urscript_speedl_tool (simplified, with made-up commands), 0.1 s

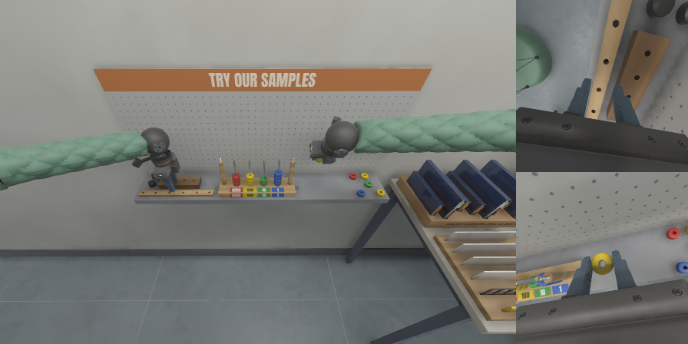R 228 503 596, 0 82 58, 100 0 0, 31. L -332 612 557, 0 100 0, 0 0 100, 34. Base. Head 0 44. Camera 672, 0 70 72, 100 0 0

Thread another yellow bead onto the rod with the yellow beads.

right: speedl(in_tool([0.048, -0.213, -0.072, 0.00, 0.00, 0.00]), a=5)
right: rq_move(201)
left: speedl(in_tool([0.000, 0.000, 0.000, 0.00, 0.00, 0.00]), a=5)
left: rq_move(176)
set_base([0.000, 0.000, 0.00])
set_head([0.00, 0.00])
